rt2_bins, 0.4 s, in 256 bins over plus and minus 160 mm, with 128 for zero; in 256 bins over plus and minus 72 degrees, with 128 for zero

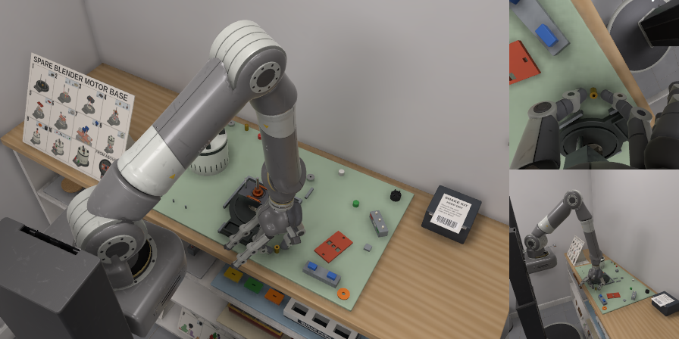R 406 -185 37, -4 4 -100, -71 71 5, 23, tips 0 -25 176, 30 124 157, 0 22 178, -30 124 157. Base. Camera -338 -505 1197, 61 31 -73, 43 -90 -2

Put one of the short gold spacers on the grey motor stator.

0 128 128 127 128 128 128 216 128 128 128 128 128 128 128 128 128 128 128 128 128 128 128
